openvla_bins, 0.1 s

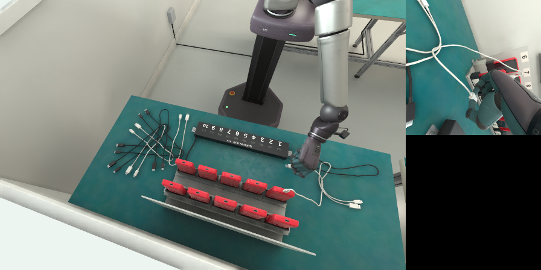R 335 121 702, -45 46 77, -9 83 -55, 5, tips 18 33 106, 18 60 109, 6 45 63, -10 43 56, -22 42 51. Base. Camera 754, -6 -45 -89

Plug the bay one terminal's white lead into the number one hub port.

128 125 126 128 141 133 0 128 128 128 128 128 128 128 128 128 128 128 128 128 128 128 128 128 128
